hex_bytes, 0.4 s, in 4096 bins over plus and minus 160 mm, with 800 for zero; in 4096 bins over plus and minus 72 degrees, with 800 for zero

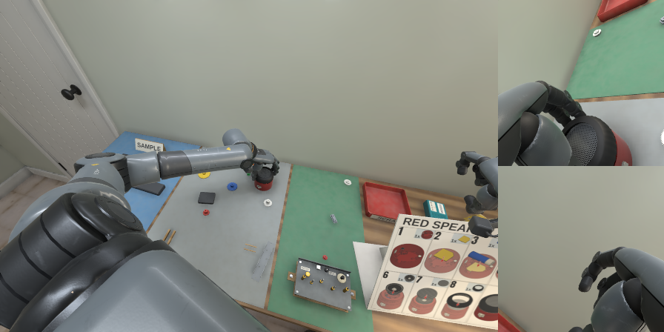R 459 351 261, 28 87 41, 19 -47 87, 26, tips 17 17 108, 27 75 109, 6 44 74, -13 40 67. L 60 627 523, 0 100 1, -91 1 -42, 68, tips 15 -5 124, 27 -89 124, 6 -90 124, -14 -43 56. Base. Camera 1516, 0 74 67, 100 0 0

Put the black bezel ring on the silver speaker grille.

800800800800800800B9B8008008008008008008008008008008008007E48097F98017FEC087048008008008008008008008008008008008008008007FE
